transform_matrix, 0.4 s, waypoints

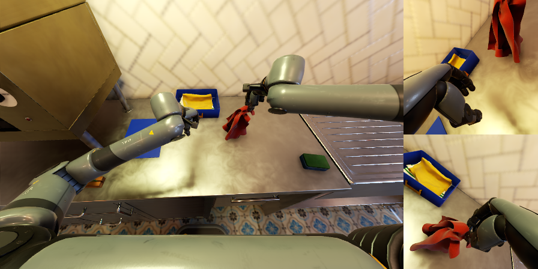R 556 -199 1101, -1 -1 -100, 100 -3 -1, 0, tips 18 43 122, 25 58 123, 6 51 124, -14 43 56. L 513 45 1022, 0 0 -100, -92 39 0, 40, tips 16 -19 124, 26 -75 125, 6 -75 125, -13 -40 67. Base. Head 0 52. Camera 126 0 1466, 62 0 -78, 0 -100 0
right matrix: 0.034 0.999 -0.012 0.556 0.999 -0.034 -0.009 -0.199 -0.009 -0.012 -1.000 1.101; gripper: 0.000; thumb: 0.018 0.043 0.122; index: 0.025 0.058 0.123; middle: 0.006 0.051 0.124; ring: -0.014 0.043 0.056
left matrix: -0.392 -0.920 0.000 0.513 -0.920 0.392 0.000 0.045 0.000 0.000 -1.000 1.022; gripper: 0.040; thumb: 0.016 -0.019 0.124; index: 0.026 -0.075 0.125; middle: 0.006 -0.075 0.125; ring: -0.013 -0.040 0.067
base: 0.000 0.000 0.000
head: -0.001 0.899

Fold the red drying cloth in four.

right thumb: 0.021 0.067 0.109; index: 0.024 0.048 0.119; middle: 0.006 0.037 0.116; ring: -0.013 0.042 0.056
left matrix: -0.392 -0.920 0.000 0.513 -0.920 0.392 0.000 0.046 0.000 0.000 -1.000 1.022; thumb: 0.016 -0.018 0.124
